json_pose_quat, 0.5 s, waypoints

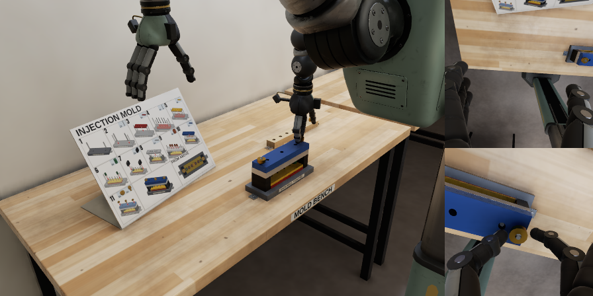R 409 -133 129, 1 0 -100, 38 -92 1, 30, tips 0 -24 144, 23 102 129, 0 23 146, -23 102 129. L 439 350 413, 0 0 -100, 0 -100 0, 126, tips 0 76 145, 23 -74 147, 0 -74 147, -23 -74 147. Base. Camera -247 810 655, 66 -60 -45, -69 -73 -4
{"right": {"position": [0.409, -0.133, 0.129], "rotation": [0.002, 0.981, 0.196, 0.003], "gripper": 0.030, "thumb": [0.000, -0.024, 0.144], "index": [0.023, 0.102, 0.129], "middle": [0.000, 0.023, 0.146], "ring": [-0.023, 0.102, 0.129]}, "left": {"position": [0.439, 0.350, 0.413], "rotation": [0.001, 1.000, 0.000, -0.001], "gripper": 0.126, "thumb": [0.000, 0.076, 0.145], "index": [0.023, -0.074, 0.147], "middle": [0.000, -0.074, 0.147], "ring": [-0.023, -0.074, 0.147]}, "base": [0.000, 0.000, 0.000]}

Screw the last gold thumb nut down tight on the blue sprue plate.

{"right": {"position": [0.408, -0.132, 0.129], "rotation": [0.002, 0.880, 0.476, 0.002], "index": [0.023, 0.102, 0.130], "ring": [-0.023, 0.102, 0.130]}, "left": {"position": [0.438, 0.350, 0.413]}}
